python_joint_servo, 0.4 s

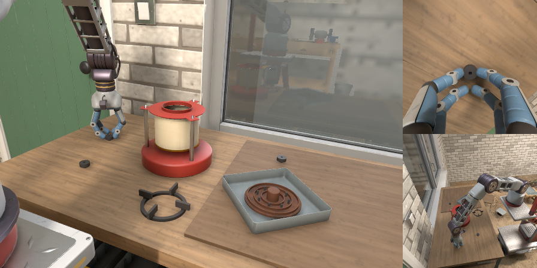R joints -24 63 75 0 42 -99, 835 279 19, 1 0 -100, -54 84 0, 21, tips 18 -18 147, 18 20 147, -18 10 144, -18 -10 144. Torso joints 522. Camera 119 -330 402, 86 33 -39, 38 -93 4
arm.servo_j([-0.425, 1.093, 1.312, -0.001, 0.730, -1.722])
arm.gripper.move(0.021)
arm.move_thumb(0.018, -0.018, 0.147)
arm.move_index(0.018, 0.020, 0.147)
arm.move_middle(-0.018, 0.010, 0.144)
arm.move_ring(-0.018, -0.010, 0.144)
torso.move(0.522)

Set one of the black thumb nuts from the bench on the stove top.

arm.servo_j([-0.425, 1.086, 1.315, -0.001, 0.735, -1.722])
arm.gripper.move(0.006)
arm.move_thumb(0.018, -0.008, 0.143)
arm.move_index(0.018, 0.004, 0.142)
arm.move_middle(-0.018, 0.003, 0.142)
arm.move_ring(-0.018, -0.004, 0.141)
